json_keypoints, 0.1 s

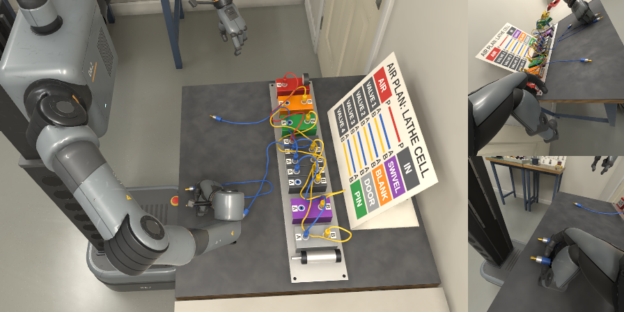R 311 -177 1, -46 -8 -88, 2 99 -10, 7, tips 17 28 108, 25 59 109, 6 44 75, -13 40 67. L 438 353 122, 0 1 -100, -57 82 1, 39, tips 17 -8 116, 27 -85 117, 6 -44 75, -13 -40 66. Base. Camera 451 -737 1137, -2 54 -84, 100 -4 -5
{"right": {"points": [365.8, -167.1, 107.2, 310.5, -190.5, 2.4, 311.0, -163.3, -0.4], "thumb": [17.0, 27.7, 107.7], "index": [25.1, 59.2, 108.9], "middle": [5.6, 44.0, 74.7], "ring": [-13.1, 39.9, 66.8]}, "left": {"points": [437.8, 352.4, 242.4, 421.2, 377.8, 122.6, 454.8, 328.9, 122.2], "thumb": [17.4, -8.4, 115.8], "index": [27.2, -84.6, 117.5], "middle": [5.6, -43.9, 75.2], "ring": [-13.1, -40.4, 66.4]}, "base": [0.0, 0.0, 0.000]}

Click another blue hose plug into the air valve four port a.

{"right": {"points": [365.8, -167.2, 107.2, 310.6, -187.7, 2.1, 311.1, -166.2, -0.1], "thumb": [17.0, 31.7, 107.7], "index": [24.1, 54.2, 108.9], "middle": [5.6, 44.2, 75.1], "ring": [-13.1, 39.9, 66.9]}, "left": {"points": [437.8, 352.3, 242.4, 421.1, 378.0, 122.6, 454.9, 328.6, 122.2], "thumb": [17.0, -7.8, 115.8], "index": [27.2, -85.1, 117.6], "middle": [5.6, -43.9, 75.3], "ring": [-13.4, -40.0, 65.7]}}
